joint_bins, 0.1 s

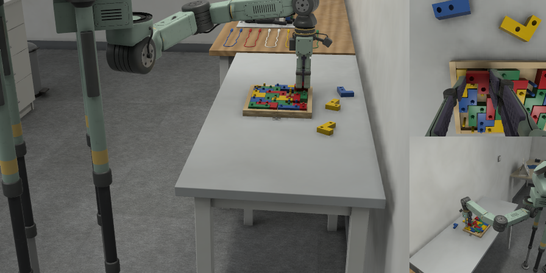R joints -51 95 81 89 85 99 -17, 776 53 59, 0 -1 -100, -39 -92 1, 42. Torso joints 570. Base. Camera 44 -1704 662, 21 90 -39, 97 -23 -2

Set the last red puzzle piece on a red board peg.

128 127 129 128 129 127 128 77 128 128 128 128
